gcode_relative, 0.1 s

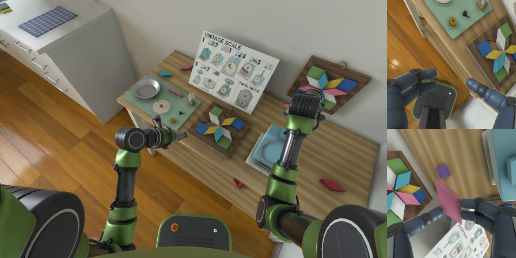R 607 -395 999, 42 -14 -90, -58 72 -38, 27, tips 0 -22 128, 12 22 131, -12 22 131. L 442 123 941, 37 -10 -92, 25 -95 20, 48, tips 0 33 130, 12 -32 131, -12 -32 131. Base. Camera 100 4 1621, 51 4 -86, 7 -100 0

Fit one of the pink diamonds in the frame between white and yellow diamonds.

T1 G91 G1 X-1.0 Y23.5 Z-2.8 A0.3 B0.0 C1.5 S12.2
T2 G91 G1 X0.0 Y0.0 Z0.0 A0.0 B0.0 C0.0 S48.4
